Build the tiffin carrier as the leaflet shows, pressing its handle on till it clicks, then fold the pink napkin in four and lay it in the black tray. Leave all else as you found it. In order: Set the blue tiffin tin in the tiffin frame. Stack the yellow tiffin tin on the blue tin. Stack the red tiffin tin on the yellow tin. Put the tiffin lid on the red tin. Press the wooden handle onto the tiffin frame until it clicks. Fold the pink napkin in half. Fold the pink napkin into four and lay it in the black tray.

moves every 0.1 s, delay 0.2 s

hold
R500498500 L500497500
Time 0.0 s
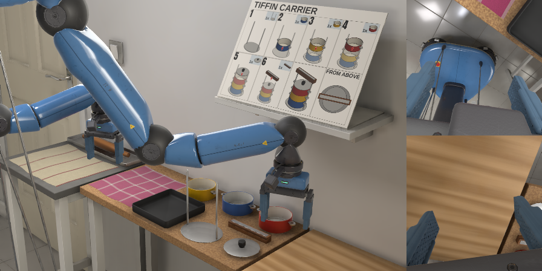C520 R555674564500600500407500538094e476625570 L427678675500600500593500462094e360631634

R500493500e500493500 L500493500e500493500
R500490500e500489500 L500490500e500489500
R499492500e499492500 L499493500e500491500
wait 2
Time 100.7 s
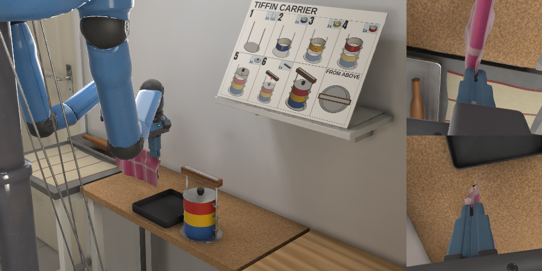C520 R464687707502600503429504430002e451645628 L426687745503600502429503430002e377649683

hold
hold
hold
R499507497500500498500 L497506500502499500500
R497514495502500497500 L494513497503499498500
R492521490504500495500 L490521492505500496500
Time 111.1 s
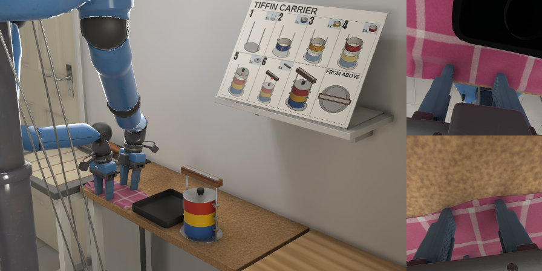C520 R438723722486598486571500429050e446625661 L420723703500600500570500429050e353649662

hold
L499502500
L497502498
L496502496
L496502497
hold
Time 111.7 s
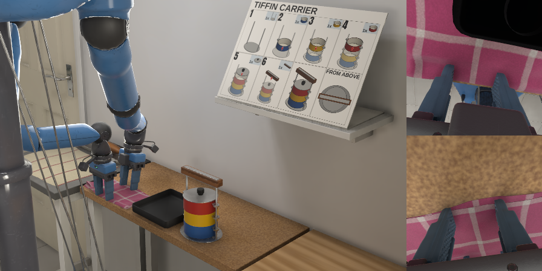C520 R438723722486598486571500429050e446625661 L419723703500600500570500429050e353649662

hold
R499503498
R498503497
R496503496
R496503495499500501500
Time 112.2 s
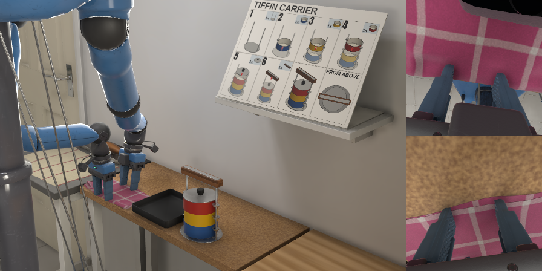C520 R438723722486598486570500429050e446625661 L419723702501600501570500429050e352649661

R497499496
R499496497
R502496502
R505498504
hold
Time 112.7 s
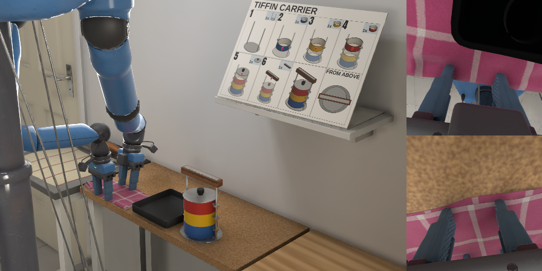C520 R437722720486598485571500429050e446628658 L419723702501600500570500429050e352649661

R501499502
hold
R500500500
hold
hold
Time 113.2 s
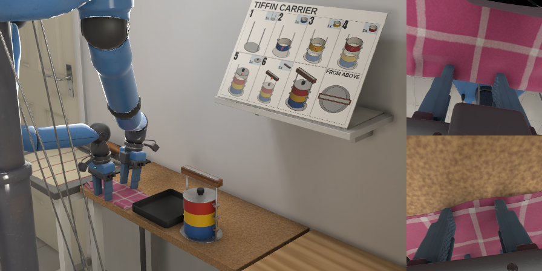C520 R438721722485598485571500429050e447626660 L419723702501600500570500429050e352649661

R500501500
R500504500
R499505500
R499504500
R499503500500500500497
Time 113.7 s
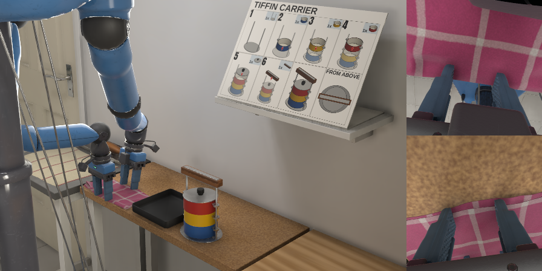C520 R438722722485598485571500429050e447625661 L419723702501600500570500429050e352649661

R499503500501500500509
hold
R500503500500500501500
hold
R499503500
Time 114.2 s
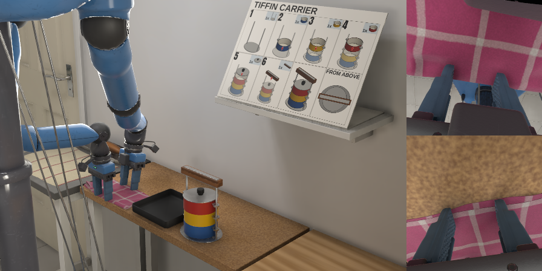C520 R438723722486598486570499429051e446624662 L419723702501600500570500429050e352649661

hold
hold
R499503500501500501490 L499502499500500501490
L499502499500500501490
L498502500499500501490
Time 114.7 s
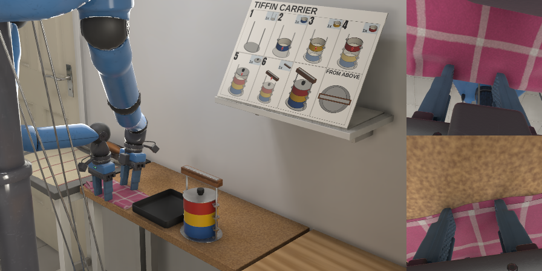C520 R438723722486598485570499429050e446623663 L419723702500600501570500429050e352649661

hold
R499503500501500501490
R499503500500500501490 L499502500500500500490
R499503500500500501490 L499502500500500500490
R499503500501500501490 L499502500500500501490
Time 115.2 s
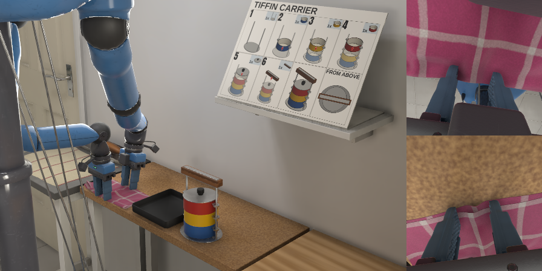C520 R438723722486598485570499429032e446624662 L419723702500600500570500429033e352649661

R499503500501500501490 L499502500500500501490
R499503500500500500490 L499502500499500500490
R499503500500500500490 L499502500499500500490
R499503500500500501494 L499502500500500501494
R499503500500500501495 L499502500500500501494
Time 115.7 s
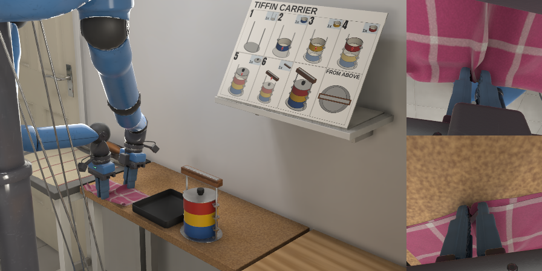C520 R438723722486598485570499429009e446624662 L419723702501600500570500429012e352649661

R500503499
hold
hold
hold
hold
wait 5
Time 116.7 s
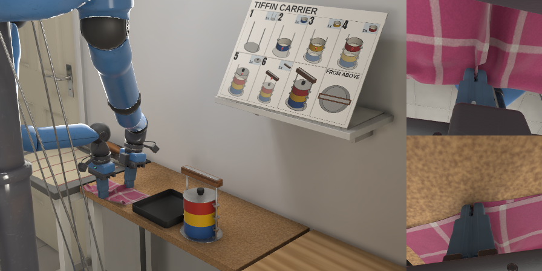C520 R438723722485598485570500429003e447623663 L419723702500600501570500429003e352649661

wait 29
R500497499 L499496499
R501488499 L500487499
R504476499501500499500 L503476498500500500495
R507468497502500499500 L505468497500500499500
R512463494503500499500 L510462494500500499500
R519459492503500498500 L518459491501500498500
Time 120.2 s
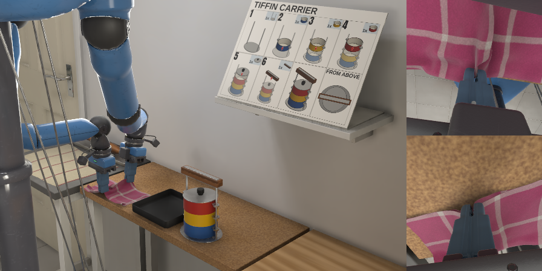C520 R439715722486598486570500429003e447630656 L420715702500600501570500429002e351649661

R527459489504500497500 L526460489501500497500
R533463486505500496500 L533463486501500496500
R537469483505500496500 L536468482501500495500
R540474479505500496500 L538473478500501495500
R541480475504500497500 L539480474498501495500
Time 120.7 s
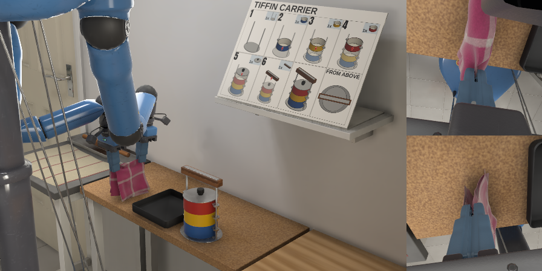C520 R453694716491599495570503429003e450640641 L433694696507600503570498429002e355650665

R540487470502500498500 L539487470496500494500
R539494467501500499500 L537494467494500495500
R538501465 L536501465492501496500
R537506463499500500500 L536506463490501496500
R537508463498500501500 L535508463488501498500
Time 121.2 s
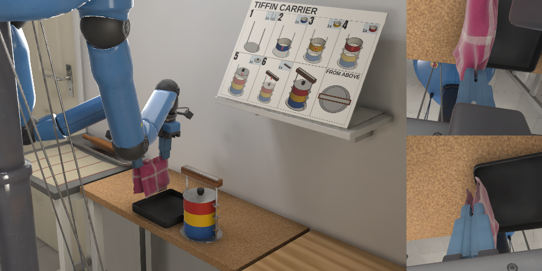C520 R474686700494600501570505429003e455645627 L455686680516599498569487429002e368651670

R536509465498500502500 L534509465487501499500
R534510467499501502500 L533510467487501499500
R527509473499501502500 L527509473489501500500
R519505482 L517506481492501500500
R510503490 L508503490
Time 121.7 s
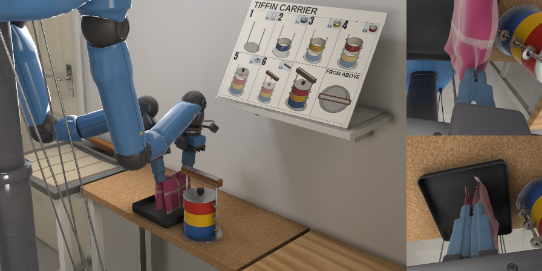C520 R492690682490600499569506428003e457648616 L472690662518596478567472432002e383649671

R503501496 L502502497
L499501500499500500500
hold
hold
hold
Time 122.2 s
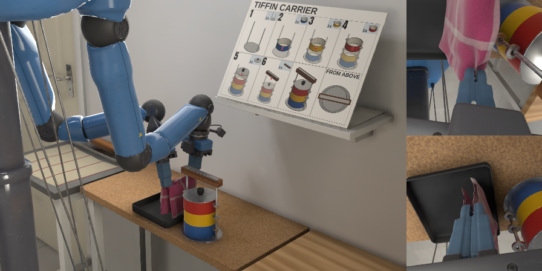C520 R497692677490599498569506428003e458648614 L477692657518594471567467433002e388648671

hold
hold
hold
R500502501498499499500 L499503500498500500500
R500506501496498498500 L499507501496500499500
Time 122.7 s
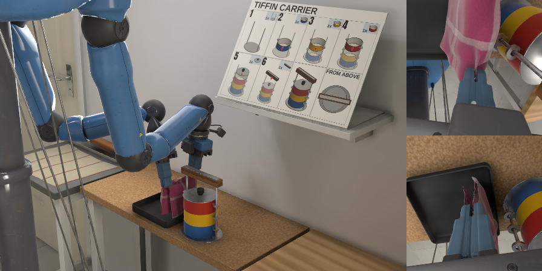C520 R497692677490599498569506428003e458648614 L477692657518594471567467433002e387648671

R498512503493498495500 L497512503494500497500
R496517505490498492500 L495517505493500496500
R492521509488498490500 L492521508495499493500
R488523512487498489500 L488523511497499491500
R485523515487499488500 L485524514499498490500
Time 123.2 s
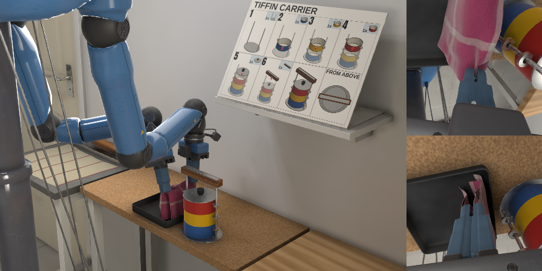C520 R496699678499599484571490431003e458648617 L476698659523590463565458437002e384649672

R484522517488499487500 L483524517502497489500
R482522519489499487500 L481523518504497489500
R480522520491500488500 L480522519504497490500
R480521520493500490500 L480521521503498492500
R482518519495500493500 L480519520502498494500
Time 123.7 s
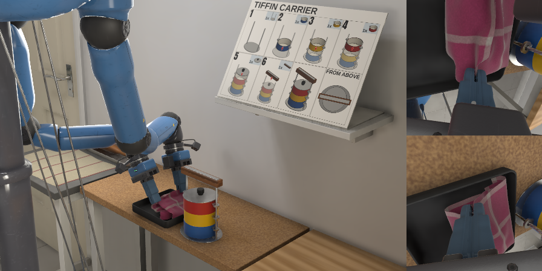C520 R487712688522590461566457438003e456643632 L467712667541585466558447438002e367651670

R486513515498500496500 L485514515
R491507509500500499514 L491508509501500499515
R496503504500500500500 L495504504
R499501501
L500500499500500500500
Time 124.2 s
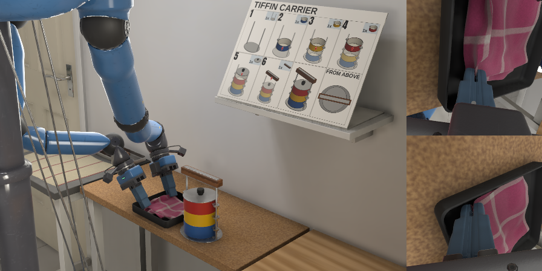C520 R479719696530584455561447441003e453633651 L459719676548582469555444438002e358650667

hold
hold
hold
hold
hold
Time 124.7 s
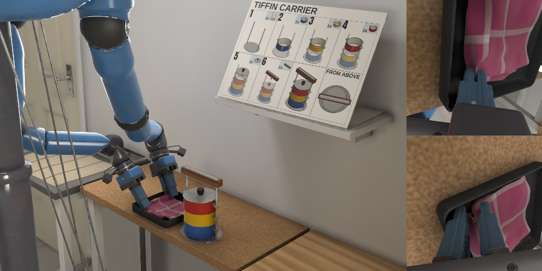C520 R479719696530584455561447441017e453632652 L459719675548582469555444438003e358650667

hold
hold
hold
R498495501 L498495502
R496489504501500501500 L495489504501500501500
R493481510503500502500 L489481508502500502500
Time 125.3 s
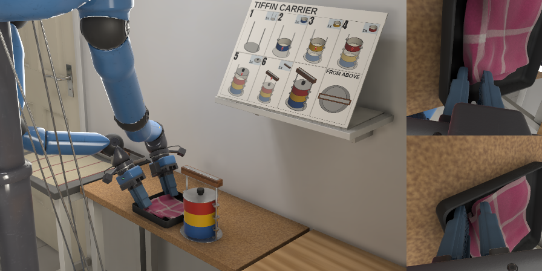C520 R479719696530584455561447441017e453633652 L459719675548582469555444438017e358650667

R489474516504500503540 L483474511503500504540
R486468521506500504540 L478468513504500507540
R485465525508500505540 L475466515505500509540
R486468525508500505540 L475469515506500510540
R488473522507500505540 L478473513506500509540
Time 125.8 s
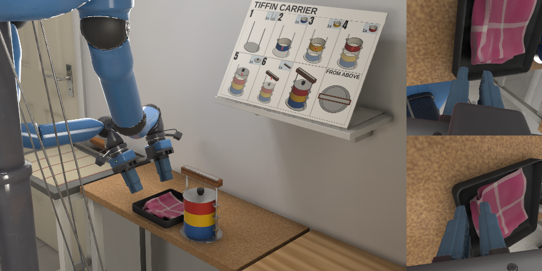C520 R473705704526589463564456437017e451635649 L450705681541587474559452435018e353649664

R492482516505500504538 L485481508504500506500
R495489510503500503500 L491489505502500504500
L495495503
R499498501
hold
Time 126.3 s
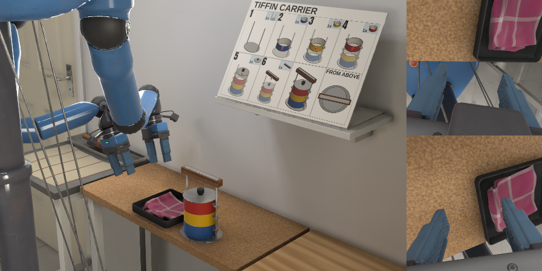C520 R468694713519594472567467434066e451634650 L441694687531593481564465432065e351649663

hold
hold
hold
hold
hold
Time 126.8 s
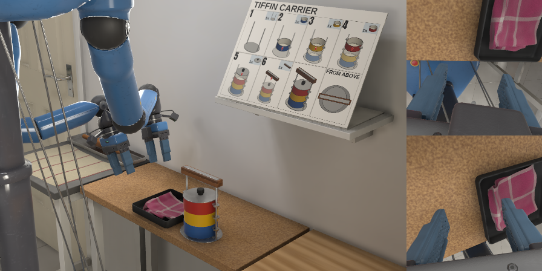C520 R468694713519594472567467434066e451634650 L441694687531593481564465432065e352649663

hold
hold
hold
hold
hold
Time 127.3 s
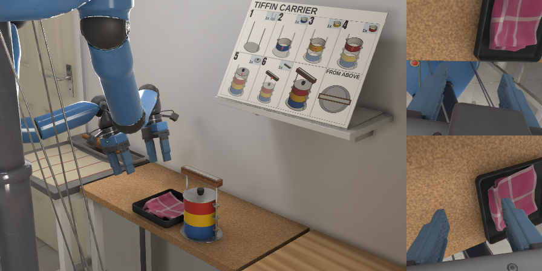C520 R468694713519594472567467434066e451634650 L441694687531593481564465432065e352649663

done
